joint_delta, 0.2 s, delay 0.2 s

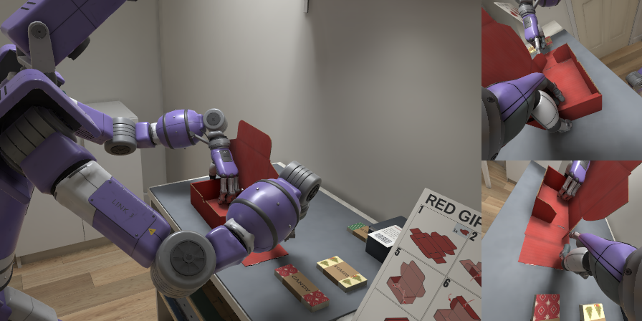R joints 67 41 -27 86 71 -87 -46, 535 -249 849, -5 -15 -99, 39 91 -15, 0, tips 31 83 87, 27 143 97, 5 40 64, -10 37 59. L joints 78 22 -41 73 77 -90 -50, 530 80 846, -17 5 -98, -7 100 7, 42, tips 15 -18 124, 21 -76 126, 4 -75 125, -12 -76 122. Torso joints 407. Base. Camera 40 -938 1411, 45 81 -37, 88 -48 2

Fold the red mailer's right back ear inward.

R425520517645455526668501t500500500i500499500m500500501r500500501 L499499495491494499498502t500499500i500500500m499496503r500500500 B500500500
